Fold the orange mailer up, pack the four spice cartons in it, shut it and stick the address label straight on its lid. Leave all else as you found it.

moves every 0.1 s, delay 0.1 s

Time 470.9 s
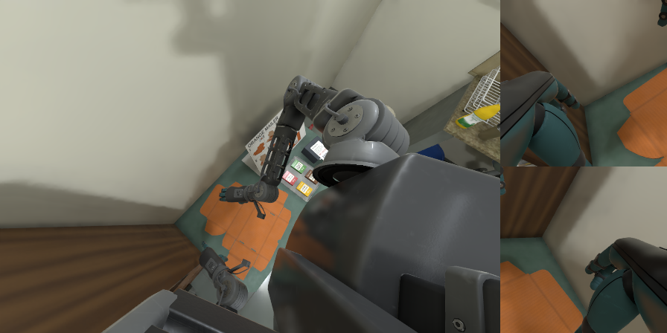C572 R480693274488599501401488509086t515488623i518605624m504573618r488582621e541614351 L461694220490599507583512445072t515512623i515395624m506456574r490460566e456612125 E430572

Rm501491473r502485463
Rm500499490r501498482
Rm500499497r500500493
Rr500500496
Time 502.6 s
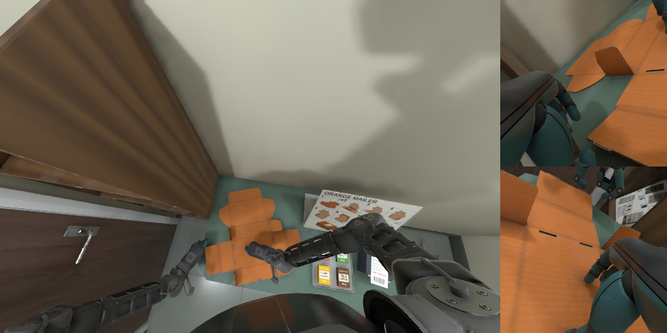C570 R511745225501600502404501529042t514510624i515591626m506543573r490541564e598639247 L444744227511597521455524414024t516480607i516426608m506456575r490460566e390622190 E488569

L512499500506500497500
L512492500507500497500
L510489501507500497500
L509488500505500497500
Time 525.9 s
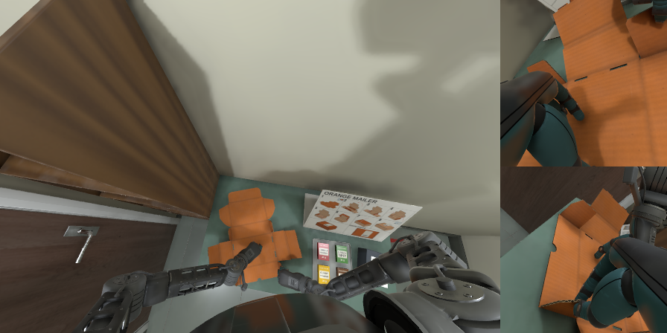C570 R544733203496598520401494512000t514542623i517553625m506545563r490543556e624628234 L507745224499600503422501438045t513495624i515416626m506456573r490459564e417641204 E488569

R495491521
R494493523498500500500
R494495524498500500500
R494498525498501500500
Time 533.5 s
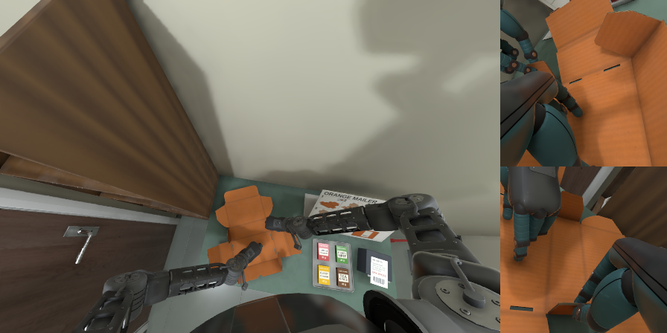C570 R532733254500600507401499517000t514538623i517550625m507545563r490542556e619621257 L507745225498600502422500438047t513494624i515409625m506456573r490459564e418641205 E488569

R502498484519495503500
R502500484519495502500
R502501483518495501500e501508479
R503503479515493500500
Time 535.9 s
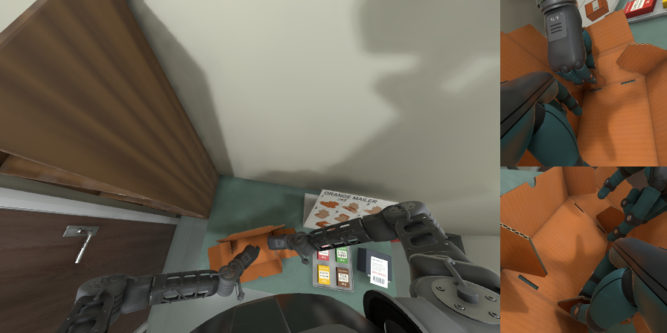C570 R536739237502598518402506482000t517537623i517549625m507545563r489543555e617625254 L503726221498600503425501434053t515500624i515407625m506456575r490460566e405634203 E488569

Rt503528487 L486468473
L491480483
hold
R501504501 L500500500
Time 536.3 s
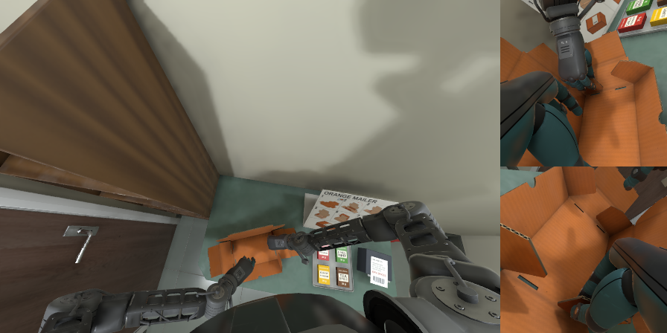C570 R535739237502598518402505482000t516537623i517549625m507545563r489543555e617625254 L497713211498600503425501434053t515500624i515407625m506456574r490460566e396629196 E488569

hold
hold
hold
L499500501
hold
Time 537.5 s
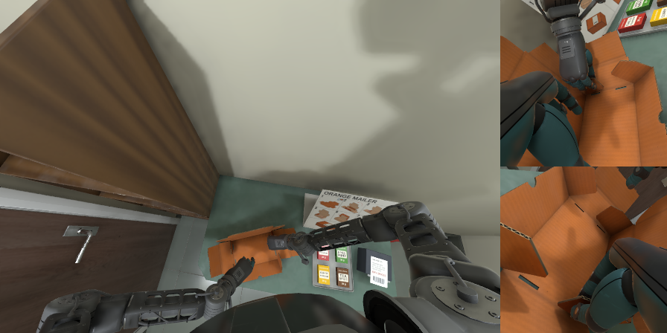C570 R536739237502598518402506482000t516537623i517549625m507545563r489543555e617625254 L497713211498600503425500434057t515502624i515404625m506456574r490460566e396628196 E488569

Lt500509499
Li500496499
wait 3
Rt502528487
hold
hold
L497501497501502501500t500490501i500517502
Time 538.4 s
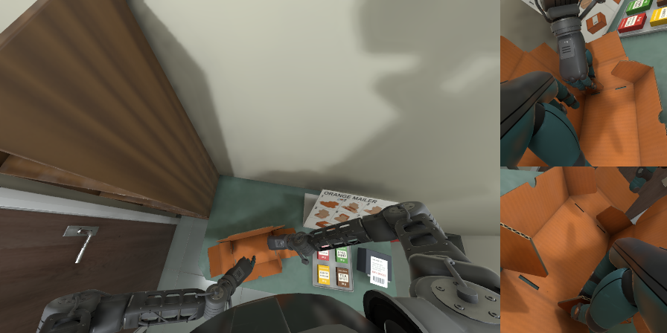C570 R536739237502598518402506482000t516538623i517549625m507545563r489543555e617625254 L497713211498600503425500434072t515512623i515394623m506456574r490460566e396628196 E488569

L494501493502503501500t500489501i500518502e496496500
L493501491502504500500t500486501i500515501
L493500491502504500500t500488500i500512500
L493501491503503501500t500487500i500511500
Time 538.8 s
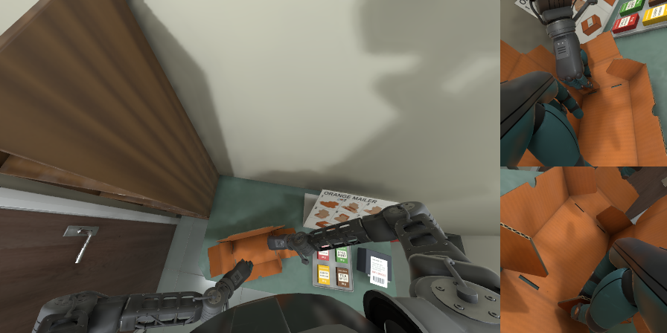C570 R536739237502598518402506482000t516538623i517549625m507545563r489543555e617625254 L495714208498600506422502438049t515498625i515413626m506456574r490460566e395627196 E488569

L493501491503503501500t500488500i500511500
L494501491502504500500t500488500i500511500
L494500492502504500500t500490500i500505500
L493501492503503501500t500491500i500504500
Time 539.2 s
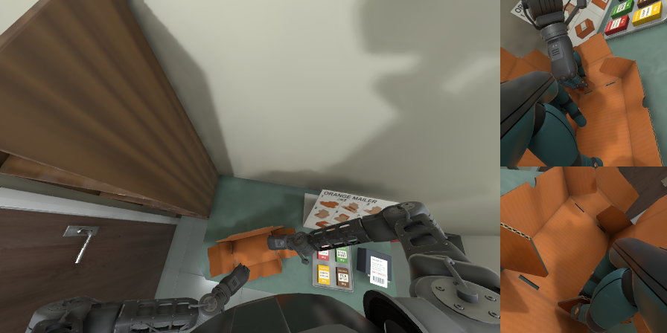C570 R536739237502598518402506482000t516538623i517549625m507545563r489543555e617625254 L492714204497600509418503442026t515483625i515428626m506457574r490460566e393625193 E488569

L493501492503503501500t501492499i502512498m500500499r500500499
L494502493502504501500t500498500i500502500m500499500r500499500
L494503494502504500500t501489497i501511497m500500499r500500499
L494505496502503500500t500501500i499495500m500500501r500500501
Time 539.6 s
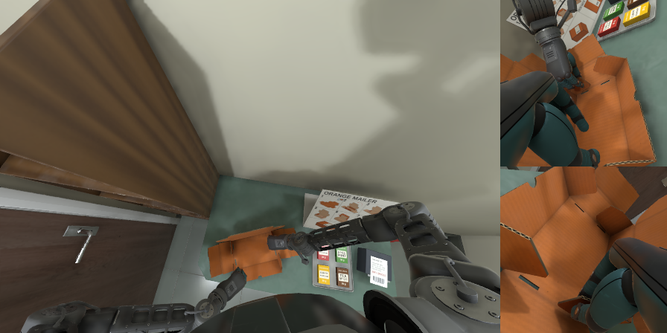C570 R536739237502598518402506482000t516538623i517549625m507545563r489543555e617625254 L490714201496599513415504447015t515475624i516434625m506456574r490460566e391624191 E488569

L494507496501502500500i499495501
L494509498501501500500
L494511500
L495511502r500500499
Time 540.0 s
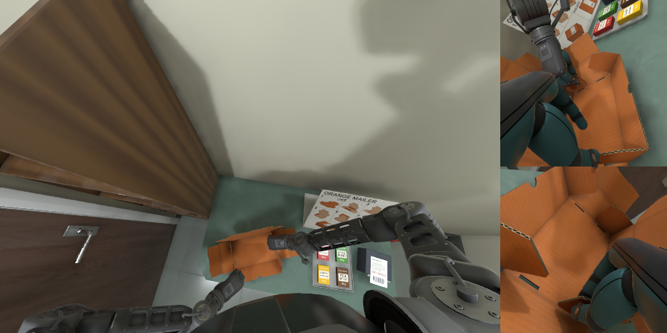C570 R536739237502598518402506482000t516538623i517549625m507545563r489543555e617625254 L487718200497599515414505449017t515476624i515431626m506456575r490460567e390623190 E488569

L496511503
hold
L499502501
hold
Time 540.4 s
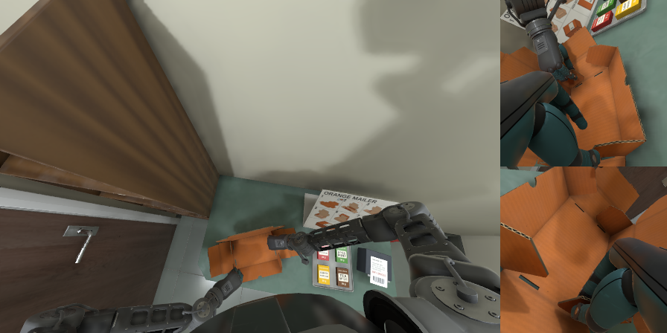C570 R536739237502598518402506482000t516538623i517549625m507545563r489543555e617625254 L486721201497599515414505449018t515476624i515431626m506456575r490460566e391624190 E488569

hold
L500511504e505505506
L500521507
L500526509
L500524507
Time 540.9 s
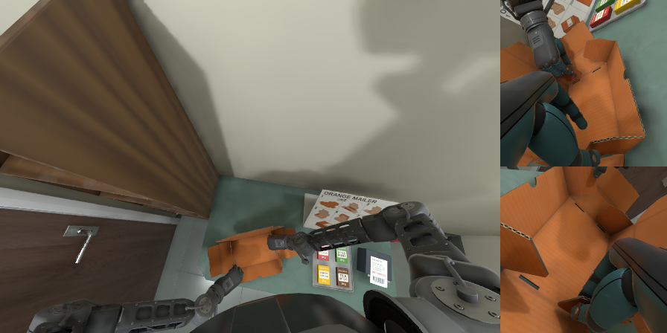C570 R536739237502598518402506482000t516538623i517549625m507545563r489543555e617625254 L486727203497599515414505449018t515476624i515431626m506456575r490460566e393626192 E488569

L500515505
hold
hold
Lt500496501i500506500
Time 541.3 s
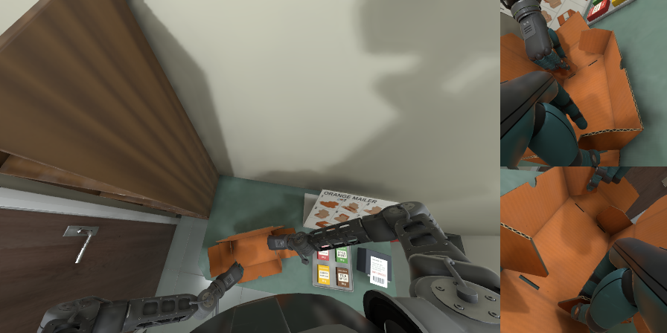C570 R536739237502598518402506482000t516538623i517549625m507545563r489543555e617625254 L486732204497599515414505449018t515476624i515431626m506456575r490460566e396628192 E488569

hold
Lt500495500i501506500
Lt500494500i501506500
Lt500494500i501506500
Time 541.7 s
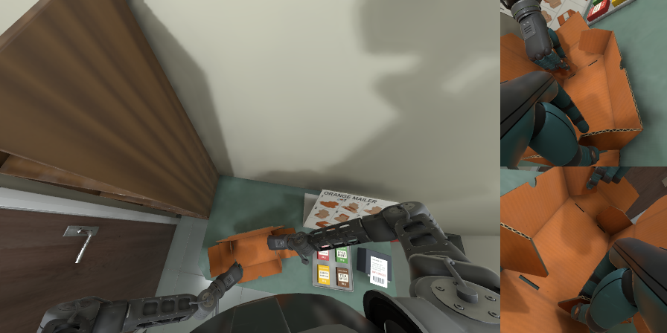C570 R536739237502598518402506482000t516538623i517549625m507545563r489543555e617625254 L486732204497599515414505449010t515471625i516437626m506456575r490460566e396628192 E488569

Lt499495500i500506500
Lt499494500i500506500
Rt501528487 Lt500494500i501506500
Lt500494499i501506499
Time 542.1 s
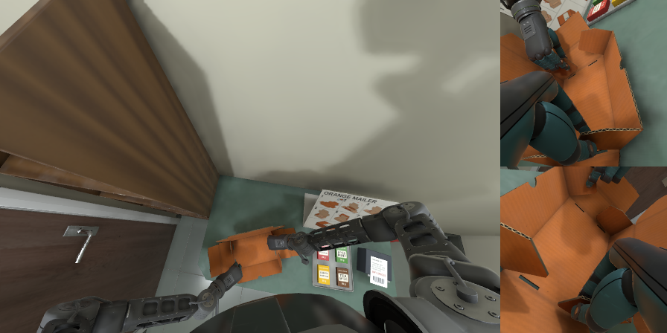C570 R536739237502598518402506482000t516538623i517549625m507545563r489543555e617625254 L486732204497599515414505449000t515465625i516444626m506456575r490460566e396628192 E488569

Lt500494499
Lt501492497i501508497m500500499
Lt502481493i503519492m500500497r500500498
Lt504472487i506529485r500500497
Lt504470485i506531483m500500497r500500497
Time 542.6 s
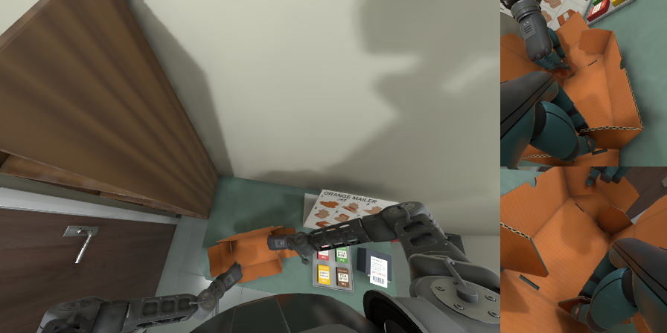C570 R536739237502598518402506482000t516538623i517549625m507545563r489543555e617625254 L486732204497599515414505449000t515460624i518448626m506456573r490460565e396628192 E488569

Lm500500497r500500497
Lm500500497r500500497
Lm500500497r500500497
Lm500500497r500499497
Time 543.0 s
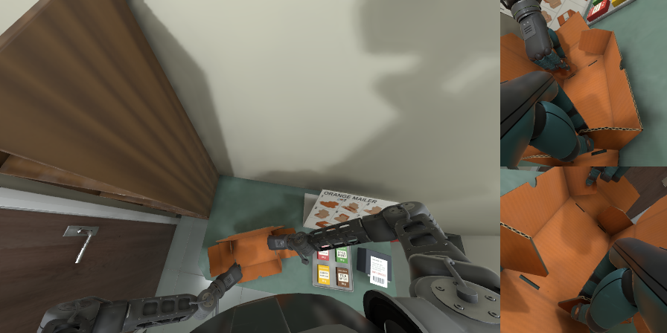C570 R536739237502598518402506482000t516538623i517549625m507545563r489543555e617625254 L486732204497599515414505449000t514460624i517449625m506456569r490460561e396628192 E488569

hold
L500501502t506471486m500500497r500499498
L499503507499500500500
L498505514498500500500
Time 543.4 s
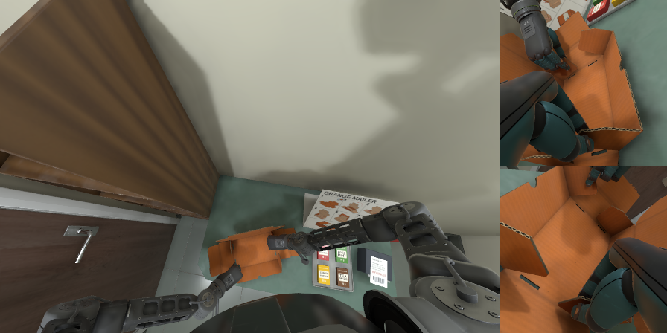C570 R536739237502598518402506482000t516538623i517549625m507545563r489543555e617625254 L486732204497599515414505449000t514460624i517449625m506456565r490459558e396629192 E488569

L496508517497500500500m500499498r500499499
L496510517
L496512516498499500500e503502511
L496514515498499500500
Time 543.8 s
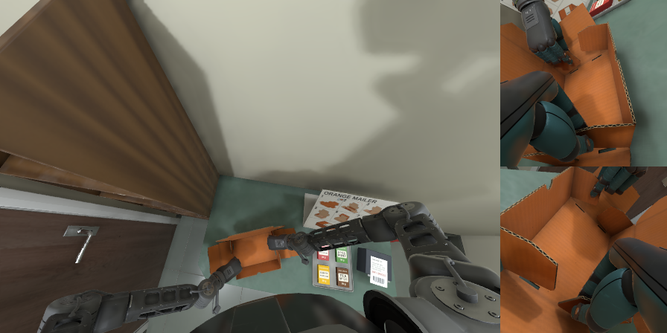C570 R536740237502598518402506482000t515538623i517549625m507545563r489543555e617625254 L485735210498599511414504449000t513460624i517449625m506455563r490458556e396629196 E488569

L495516513498500500500
L496516511t508471485i506528484r500499499
L497512507
hold
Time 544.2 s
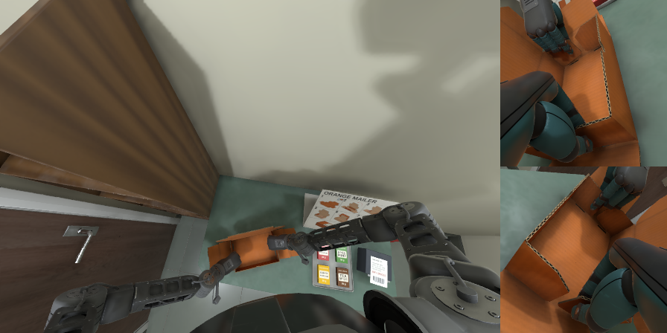C570 R536739237502598518402506482000t516538623i517549625m507545563r489543555e617625254 L484740215498600509414503449000t512460624i517450625m506455563r490457556e398630199 E488569

hold
Lt510470485i506527485
R500503501501500500500t503532484i507469481
R500503500505501500500t504539477i508463473
R501503498509502501500t505540476i509462472
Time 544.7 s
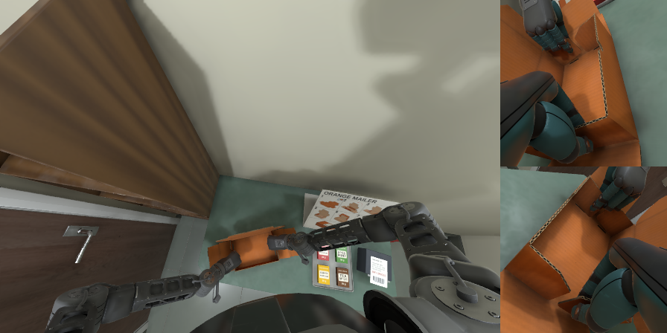C570 R536739237502598519402505482000t516538623i517549625m507545563r489543555e617625254 L484740215499600509414503449000t512461624i517450625m506455563r490457556e399630199 E488569

R502504497512502501500t505541475e506508476
R503504496513502501500e504508477
R502503496513502501500
R503504496513502501500
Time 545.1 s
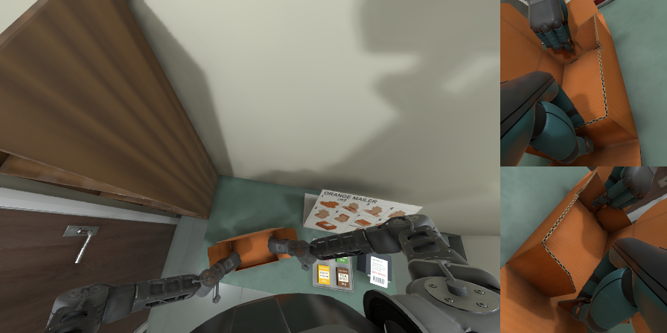C570 R536740236501594534401506486000t515538623i517549625m507545563r489543555e620628245 L484740215499600509414503449000t512461624i517450625m506455563r490457556e399630199 E488569

R502504496513502502500 Lt511469485i506526486
R501504496513502502500
R501505496513501501500
R501506497513501501500
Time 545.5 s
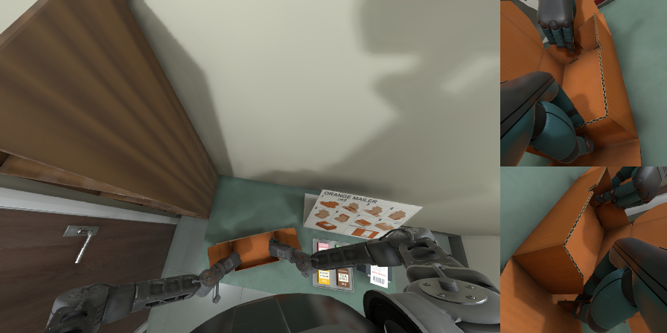C570 R537740236499586551401505490000t514538623i517549624m507545563r489543555e620631236 L484740215498600509414503449000t513460624i517450625m506455563r490457556e399630199 E488569

R502507497513501502500
R502508498513501502500
R501510498513501501500
R501511498513501500500
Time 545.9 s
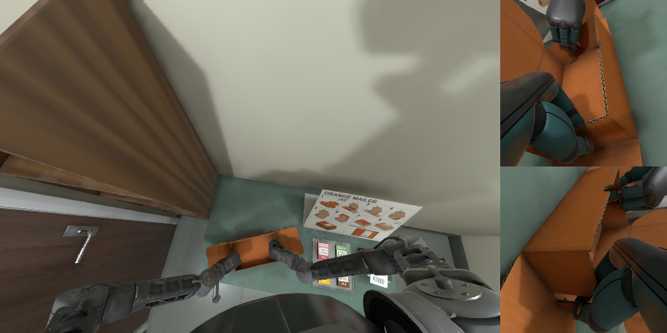C570 R536741235497575567400504492000t513538623i517548624m507545563r489543555e617634231 L484740215498600509414503449000t513461624i517450625m506455563r490457556e399630199 E488569

R501512499513501501500 Lt512469485
R501513499512501501500 L498503501500500500500
hold
R502510501502500499500
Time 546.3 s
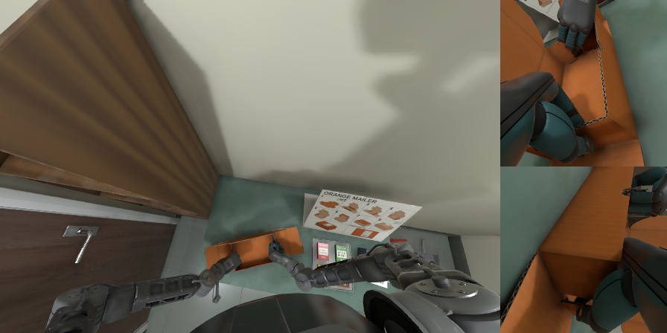C570 R536742235496561579400502494000t510538623i517548624m506545562r489543555e611639226 L484740215499600508414503449000t513461624i517450625m506455563r490457556e398630199 E488569

R502510501
R502510501502500499500
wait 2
Lt510476490i504520491
Lt503491497i501507497
Lt500501500i500499500
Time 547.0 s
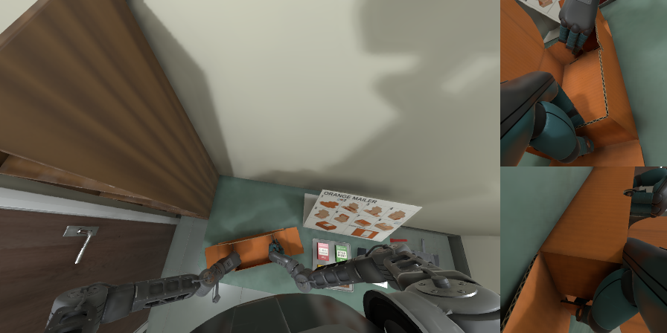C570 R536742235496560580400501494000t510538623i517548624m506545562r489543555e610639226 L484740215499600508414503449000t513461624i517450625m506455563r490457556e398630199 E488569

Lt500503500i499497500
Lt501505500i500495500
Lt502512500i499485500m500502503r500502504
Lt502509500i498483499m500503505r500503506
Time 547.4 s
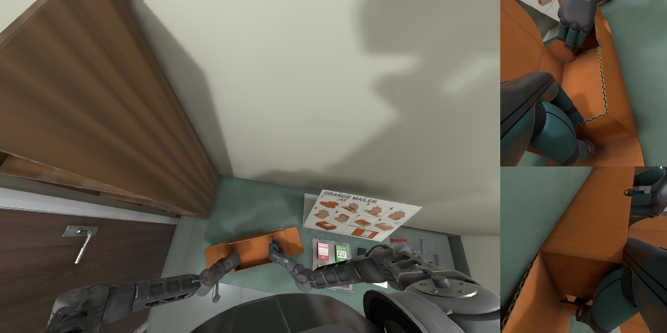C570 R536742235496560580400501494000t510538623i517548624m506545562r489543555e610639226 L483741215498600509414503449000t513466624i517446625m506455563r490457556e399630199 E488569

Li498490500m500501507r500502507
Lt501501500i499498500r500501506
Lm500500503
Lm500500502r500500502
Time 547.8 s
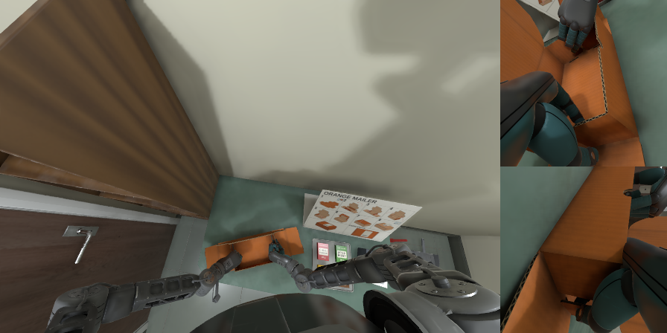C570 R536742235496560580400501494000t510538623i517548624m506545562r489543555e610639226 L483741215498600509414503449014t515473624i515433625m507457570r490460564e399630199 E488569

Lm500500502r500500501
Lm500500502
Lm500499502
L499496499m500499502
L499479499m499499503
L499461500e481482507
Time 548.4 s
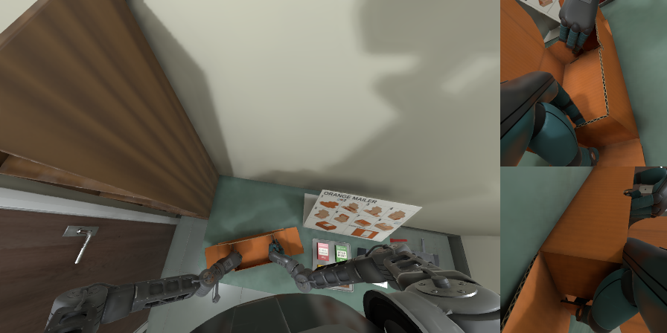C570 R536742235496560580400501494000t510538623i517548624m506545562r489543555e610639226 L484739215499600509414503449013t515473624i515433625m507457573r490460566e398630199 E488569

L501454503502498501500m500499501e481481506
L505456507505496501500e486486500
L510460510509494501500e494494494
L513464516513492501500e501502491
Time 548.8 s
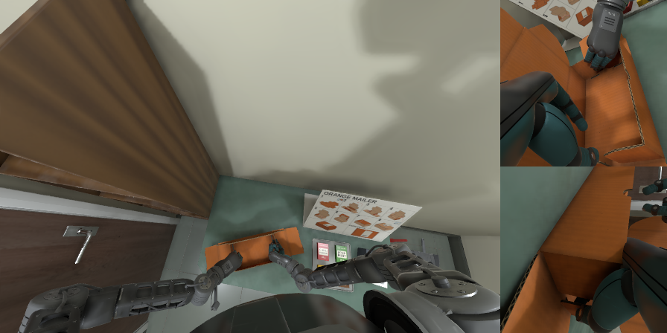C570 R536742235496560580400501494000t510538623i517548624m506545562r489543555e610639226 L485721218497599513416505446014t515473624i515433625m506456575r490460566e391623200 E488569

L515467518515490500500e506508491
L514469521515490500500
L508474528511493501500
L501480535507496501500
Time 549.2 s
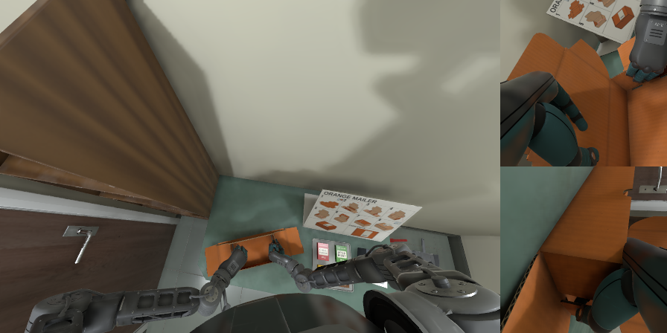C570 R536742235496560580400501494000t510538623i517548624m506545562r489543555e610639226 L491706227493594533424516437014t515473624i515433625m507456575r490460566e393625197 E488569

L497490533
L495499527r500500501e499496513
L494503525e499496514
L494503523
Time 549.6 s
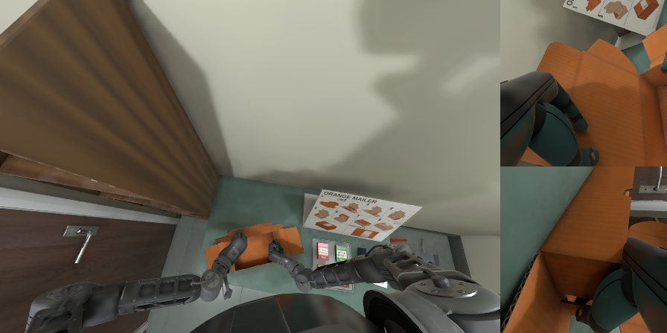C570 R536742235496560580400501494000t510538623i517548624m506545562r489543555e610639226 L490703240492593536425519436014t515473624i515434625m507456575r490460566e393625201 E488569

L495502515i500499501
hold
hold
L499500501i499497501
L497500498i499496501
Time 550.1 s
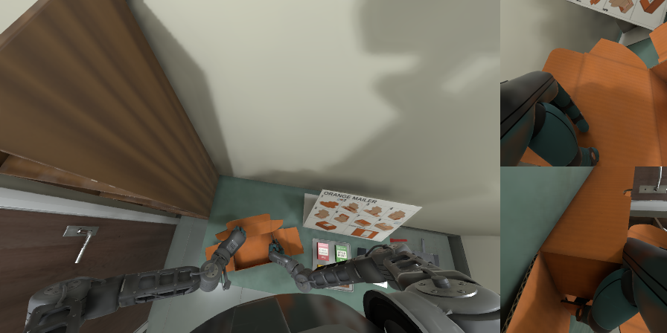C570 R536742235496560580400501494000t510538623i517548624m506545562r489543555e610639226 L489704245492593536425519436013t515473624i516436625m506456575r490460566e392624204 E488569

L490500482500502499500
L481501464500505497500
L476501453499507497500i499498500
L476501453499507497500i499500499e480477476
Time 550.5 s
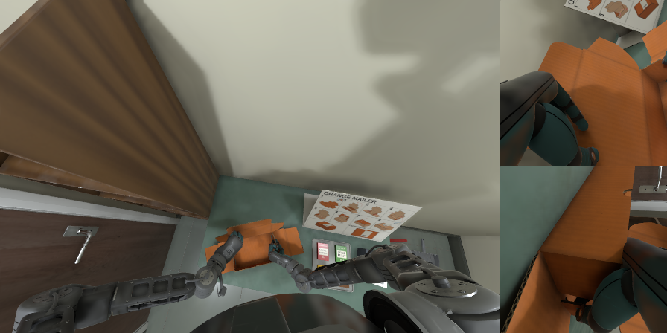C570 R536742235496560580400501494000t510538623i517548624m506545562r489543555e610639226 L485704238495593537423520439014t515473624i515433626m506456575r490460566e388620199 E488569

L477500453499507497500i500501499e482476479
L478500457499507497500
L486501472i500501500
L495501490
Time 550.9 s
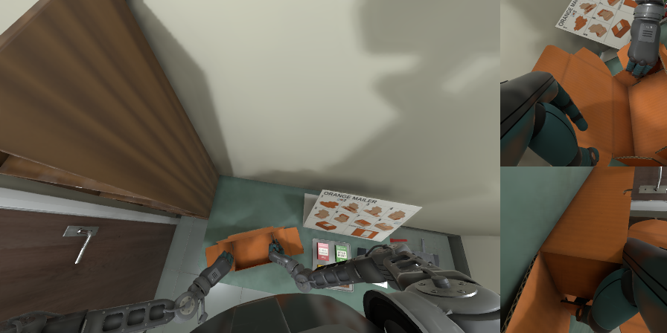C570 R536742235496560580400501494000t510538623i517548624m506545562r489543555e610639226 L476704218503593536418523447014t515473624i515433625m506456575r490460566e381611189 E488569

hold
hold
hold
L498502499499501501500
L495506496498502502500
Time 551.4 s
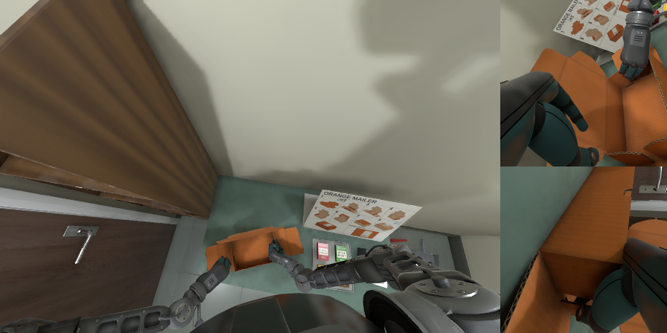C570 R536742235496560580400501494000t510538623i517548624m506545562r489543555e610639226 L475704216504593535418523448014t515473624i515434625m506456575r490460566e380610188 E488569

L491511491496504504500
L488516486493507506500
L484520482491510508500
L481522479490511508500e497495499
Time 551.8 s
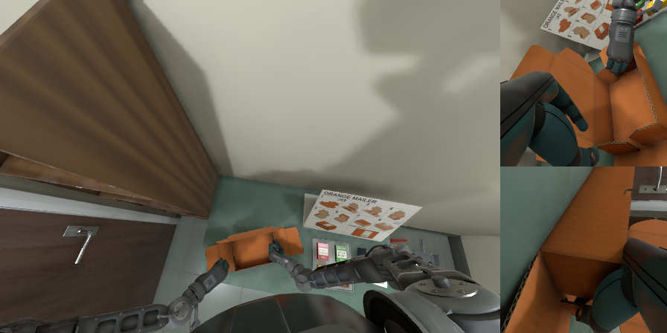C570 R536742235496560580400501494000t510538623i517548624m506545562r489543555e610639226 L472708212500596529414515452014t515473624i515434625m506456575r490460566e380609188 E488569

L478522475488512507500e497494497
L477521473487514505500e496493498
L477517473487514502500e496492499
L479513475487513499500e495491499
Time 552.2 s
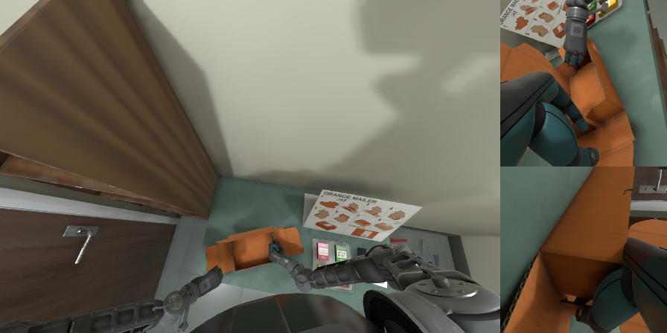C570 R536742235496560580400501494000t510537623i517548624m506545562r489543555e610639226 L463718201495599514406499467014t515473624i515434625m506456575r490460566e378606187 E488569

L479508478489511496500e495490499
L482504484492509492500e495491500
L484499491494506490500e496491500
L486496499497503489500e496491500
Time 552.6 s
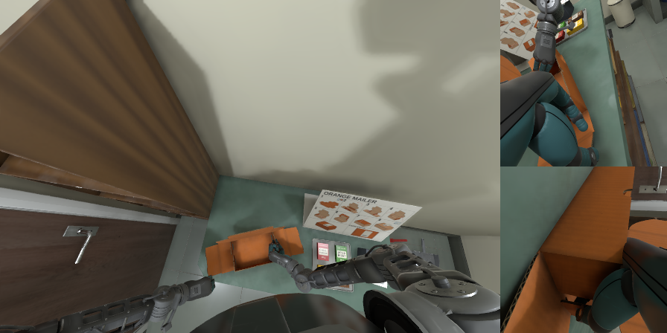C570 R536742235496560580400501494000t510537623i517548624m506545562r489543555e610639226 L455721192502600499401502483014t515473624i515434625m506456575r490460566e376602187 E488569

L487494508502500488500e496491499
L487493514505498488500e497493499
L487492519508496489500e497493498
L485491523510494491500e497492498
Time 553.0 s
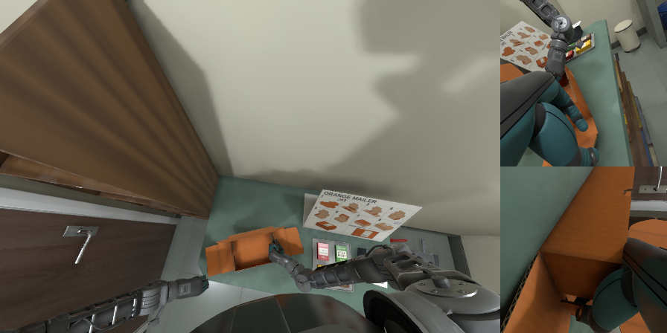C570 R536742235496560580400501494000t510538623i517548624m506545562r489543555e610639226 L451719194519598500403519485014t515473624i515434625m506456575r490460566e375599186 E488569

L484492524511493494500e498494498
L485493523510493495500e498495499
L487494519509494496500e499497499
L488495515507495498500e499497499
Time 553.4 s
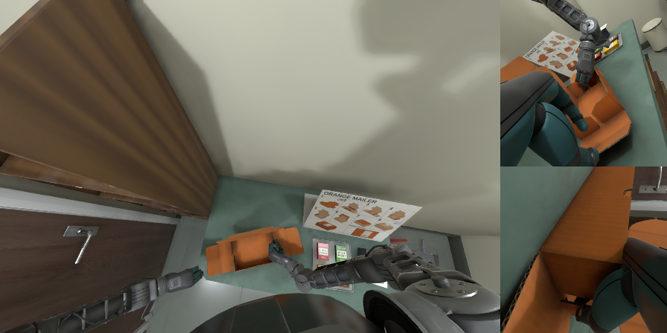C570 R536742235496560580400501494000t510538623i517548624m506545562r489543555e610639226 L445715205529594517407532480014t515473624i515434625m506456575r490460566e374596186 E488569

L491497510505496499500
L496499505503498500500
hold
L499500500
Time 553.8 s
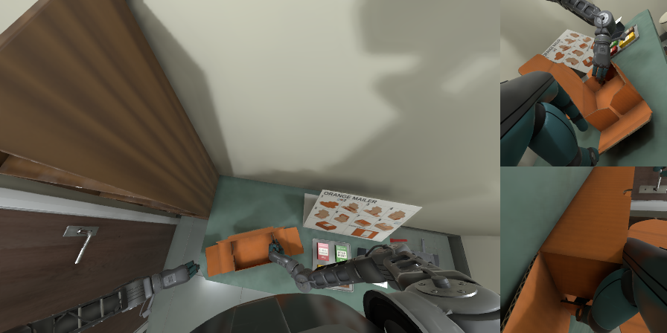C570 R536742235496560580400501494000t510538623i517548624m506545562r489543555e610639226 L441714210529592526409535478014t515473624i515434625m506456575r490460566e374595185 E488569

hold
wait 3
L499499499
hold
hold
